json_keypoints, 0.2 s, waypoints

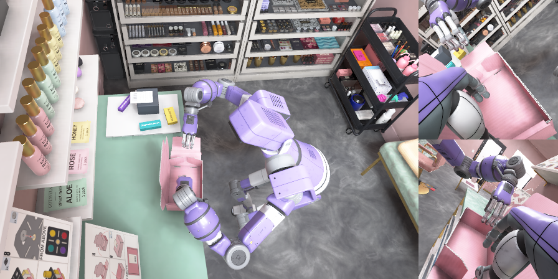R 414 -150 960, 9 31 -95, 26 91 33, 32, tips 15 24 124, 21 70 126, 4 71 125, -13 71 121. L 469 79 927, 5 3 -100, 17 99 3, 77, tips 15 -2 125, 21 -94 126, 4 -95 125, -12 -95 122. Base. Camera 566 588 2180, -17 -51 -84, -98 18 8
{"right": {"points": [402.6, -187.4, 1073.4, 407.0, -173.5, 951.5, 420.5, -126.5, 968.4], "thumb": [15.2, 23.5, 124.2], "index": [20.9, 69.9, 125.5], "middle": [3.8, 70.6, 124.9], "ring": [-12.5, 70.8, 121.5]}, "left": {"points": [462.4, 76.0, 1047.1, 476.8, 126.8, 928.9, 460.8, 31.3, 925.6], "thumb": [14.9, -2.3, 125.1], "index": [20.6, -93.7, 126.1], "middle": [4.3, -94.7, 125.1], "ring": [-12.2, -95.3, 121.6]}, "base": [0.0, 0.0, 0.000]}

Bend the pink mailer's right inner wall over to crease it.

{"right": {"points": [396.0, -241.5, 1067.2, 403.1, -218.7, 946.9, 417.4, -173.9, 967.1], "thumb": [15.2, 23.9, 124.2], "middle": [3.8, 69.8, 125.5], "ring": [-12.6, 70.8, 121.5]}, "left": {"points": [460.9, 56.5, 1036.0, 475.1, 96.3, 916.5, 461.4, 16.1, 915.9], "thumb": [15.4, -9.2, 125.1], "index": [20.6, -90.0, 126.1], "middle": [4.3, -91.6, 125.1], "ring": [-12.2, -94.8, 121.6]}}
